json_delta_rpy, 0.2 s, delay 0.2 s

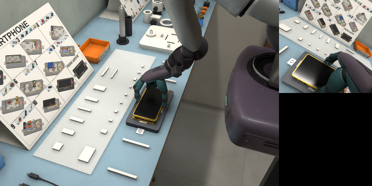R 381 -99 36, -1 17 -98, 100 1 0, 74, tips 15 -1 125, 23 88 125, 6 88 126, -10 43 56, -22 42 51. Camera 189 556 674, 25 -71 -66, -94 -34 1

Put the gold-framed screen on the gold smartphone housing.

{"arm": {"position": {"x": 0.1, "y": -0.1, "z": -1.4}, "grip": 0.62}}
